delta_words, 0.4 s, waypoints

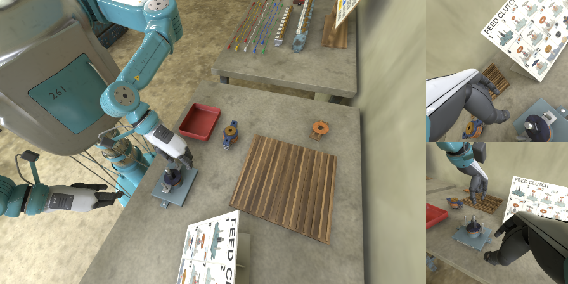R -324 486 179, 20 87 46, 93 -2 -36, 26, tips 15 18 124, 15 75 125, 7 44 74. L -136 471 248, 1 100 -1, -91 1 41, 26, tips 15 -18 124, 15 -76 125, 7 -43 74. Base. Camera 638, -7 83 55, 100 9 0

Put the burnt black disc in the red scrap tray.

R right 0 open 1t500500500m500500500 L right 0 open 24t500517502i503481502m498490532 B500500500
